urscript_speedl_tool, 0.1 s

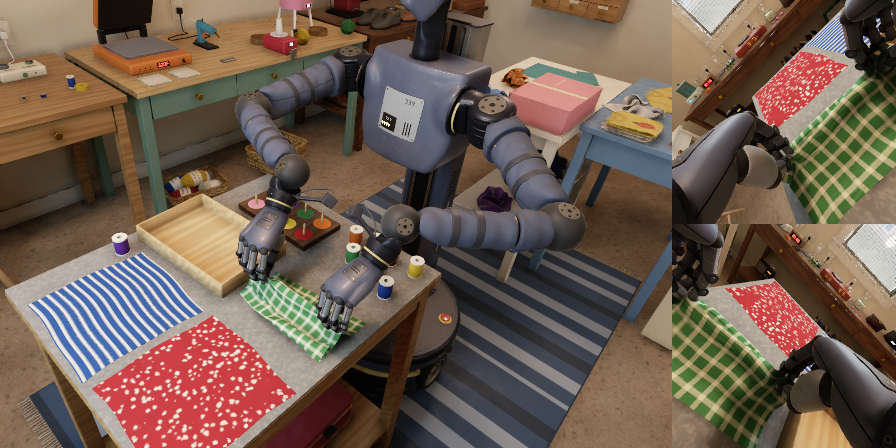R -100 685 744, -6 99 -12, -45 -13 -88, 0, tips 16 47 121, 20 61 125, 4 59 124, -13 55 122, -27 58 110. L 44 685 632, -10 99 -9, 78 13 62, 0, tips 17 -47 121, 22 -60 125, 4 -57 124, -12 -55 121, -28 -58 109. Base. Camera 1525, 4 59 81, 100 -7 0

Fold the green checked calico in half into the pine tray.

speedl(in_tool([0.002, -0.009, -0.119, 0.00, 0.00, 0.00]), a=5) # right
rq_move(255) # right
set_thumb([0.000, 0.000, 0.000]) # right
set_index([0.000, 0.000, 0.000]) # right
set_middle([0.000, 0.000, 0.000]) # right
set_ring([0.000, 0.000, 0.000]) # right
set_little([0.000, 0.000, 0.000]) # right
speedl(in_tool([0.006, -0.001, -0.112, 0.00, 0.00, 0.00]), a=5) # left
rq_move(255) # left
set_thumb([0.000, 0.000, 0.000]) # left
set_index([0.000, 0.000, 0.000]) # left
set_middle([0.000, 0.000, 0.000]) # left
set_ring([0.000, 0.009, 0.000]) # left
set_little([0.000, 0.000, 0.000]) # left
set_base([0.000, 0.000, 0.00])
